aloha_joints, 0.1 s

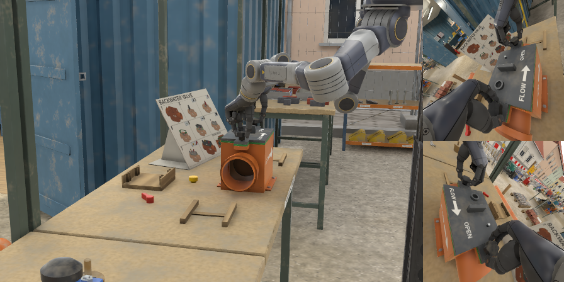R joints 45 29 -57 101 38 -80 -18, 487 -131 206, 0 0 -100, 77 64 0, 30, tips 16 25 124, 24 70 125, 6 70 125, -10 40 59, -22 40 53. L joints 53 65 -95 97 66 -52 -2, 491 124 206, -1 1 -100, -68 74 1, 29, tips 17 -24 125, 24 -67 125, 6 -69 125, -10 -40 59, -21 -41 53. Torso joints 769. Base. Camera 212 1779 544, 22 -95 -21, -97 -23 0
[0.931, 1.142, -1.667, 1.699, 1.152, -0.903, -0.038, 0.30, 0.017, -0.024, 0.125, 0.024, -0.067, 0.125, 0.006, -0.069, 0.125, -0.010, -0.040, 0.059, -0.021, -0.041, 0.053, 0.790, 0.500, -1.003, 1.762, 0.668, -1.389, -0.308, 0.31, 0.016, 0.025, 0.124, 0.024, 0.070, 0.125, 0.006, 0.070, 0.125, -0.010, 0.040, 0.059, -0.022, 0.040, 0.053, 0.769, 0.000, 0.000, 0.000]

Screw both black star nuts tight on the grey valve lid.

[0.884, 1.168, -1.616, 1.538, 1.527, -0.966, -0.622, 0.15, 0.015, -0.041, 0.121, 0.023, -0.059, 0.123, 0.006, -0.062, 0.123, -0.010, -0.041, 0.057, -0.021, -0.041, 0.052, 0.723, 0.410, -0.998, 1.846, 0.334, -1.402, 0.084, 0.16, 0.017, 0.034, 0.122, 0.023, 0.062, 0.123, 0.006, 0.064, 0.123, -0.010, 0.041, 0.057, -0.021, 0.041, 0.052, 0.769, 0.000, 0.000, 0.000]
